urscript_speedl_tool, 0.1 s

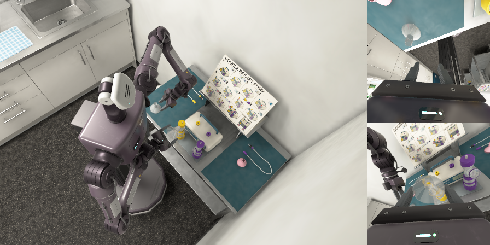R 26 1294 565, 61 42 68, 51 45 -73, 79. L -45 1378 791, -57 81 -11, 18 -1 -98, 48. Base. Camera 1553, 6 90 44, 100 -7 0

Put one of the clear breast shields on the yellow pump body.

speedl(in_tool([-0.144, -0.026, 0.004, -0.29, -0.12, -0.98]), a=5) # right
rq_move(78) # right
speedl(in_tool([0.019, -0.178, 0.156, 0.39, 0.02, 0.53]), a=5) # left
rq_move(143) # left
set_base([0.000, 0.000, 0.00])
